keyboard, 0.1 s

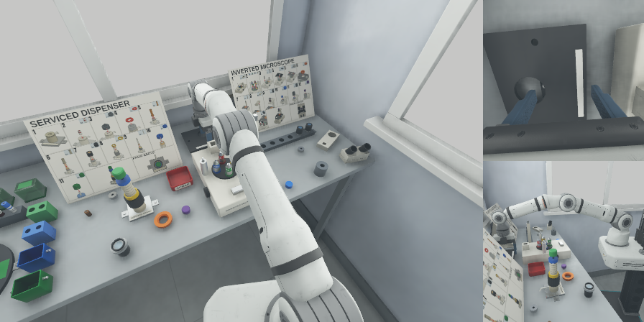R -157 631 758, 1 100 -1, 44 -1 -90, 84. Base. Camera 1525, 0 72 69, 100 0 0

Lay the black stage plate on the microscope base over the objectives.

> d2 f8 s1
